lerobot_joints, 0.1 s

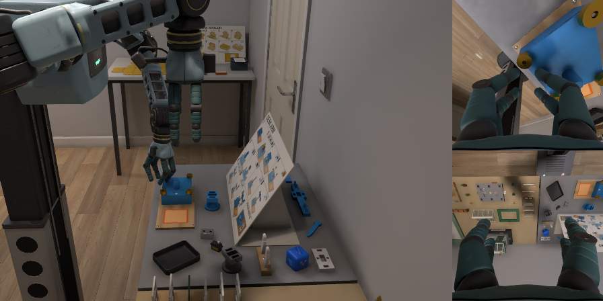R joints 1 96 18 128 -73 101 130, 341 -337 1292, 0 0 -100, 0 100 0, 112, tips 19 -66 131, 19 66 131, -19 66 131, -19 -66 131. L joints 36 60 -98 113 -134 51 29, 228 206 868, -10 -14 -99, 80 -60 0, 22, tips 18 18 131, 19 -20 131, -19 -19 131, -19 20 131. Torso joints 918. Base. Camera 361 -1054 1572, 7 90 -43, 100 -7 2
{"right_j1.pos": 0.9, "right_j2.pos": 96.4, "right_j3.pos": 18.4, "right_j4.pos": 127.6, "right_j5.pos": -72.8, "right_j6.pos": 101.0, "right_j7.pos": 130.2, "right_grip.pos": 100, "right_thumb_x.pos": 18.6, "right_thumb_y.pos": -65.9, "right_thumb_z.pos": 131.1, "right_index_x.pos": 18.6, "right_index_y.pos": 65.7, "right_index_z.pos": 131.2, "right_middle_x.pos": -18.6, "right_middle_y.pos": 65.7, "right_middle_z.pos": 131.2, "right_ring_x.pos": -18.6, "right_ring_y.pos": -65.7, "right_ring_z.pos": 131.2, "left_j1.pos": 36.1, "left_j2.pos": 60.0, "left_j3.pos": -97.9, "left_j4.pos": 112.6, "left_j5.pos": -133.7, "left_j6.pos": 50.7, "left_j7.pos": 29.4, "left_grip.pos": 20, "left_thumb_x.pos": 18.4, "left_thumb_y.pos": 18.4, "left_thumb_z.pos": 131.1, "left_index_x.pos": 18.6, "left_index_y.pos": -19.6, "left_index_z.pos": 131.0, "left_middle_x.pos": -18.6, "left_middle_y.pos": -19.5, "left_middle_z.pos": 131.1, "left_ring_x.pos": -18.6, "left_ring_y.pos": 19.7, "left_ring_z.pos": 131.3, "t1.pos": 918.3, "forward.pos": 0.0, "left.pos": 0.0, "turn_left.pos": 0.0}

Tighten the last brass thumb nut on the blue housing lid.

{"right_j1.pos": 0.3, "right_j2.pos": 97.3, "right_j3.pos": 18.5, "right_j4.pos": 127.3, "right_j5.pos": -72.5, "right_j6.pos": 100.2, "right_j7.pos": 130.0, "right_grip.pos": 100, "right_thumb_x.pos": 18.6, "right_thumb_y.pos": -65.8, "right_thumb_z.pos": 131.2, "right_index_x.pos": 18.6, "right_index_y.pos": 65.7, "right_index_z.pos": 131.2, "right_middle_x.pos": -18.6, "right_middle_y.pos": 65.7, "right_middle_z.pos": 131.2, "right_ring_x.pos": -18.6, "right_ring_y.pos": -65.7, "right_ring_z.pos": 131.2, "left_j1.pos": 38.2, "left_j2.pos": 60.1, "left_j3.pos": -96.3, "left_j4.pos": 108.7, "left_j5.pos": -127.6, "left_j6.pos": 50.0, "left_j7.pos": 25.1, "left_grip.pos": 20, "left_thumb_x.pos": 18.6, "left_thumb_y.pos": 18.8, "left_thumb_z.pos": 131.2, "left_index_x.pos": 18.6, "left_index_y.pos": -19.4, "left_index_z.pos": 131.0, "left_middle_x.pos": -18.6, "left_middle_y.pos": -19.2, "left_middle_z.pos": 131.4, "left_ring_x.pos": -18.6, "left_ring_y.pos": 19.1, "left_ring_z.pos": 131.3, "t1.pos": 918.3, "forward.pos": 0.0, "left.pos": 0.0, "turn_left.pos": 0.0}
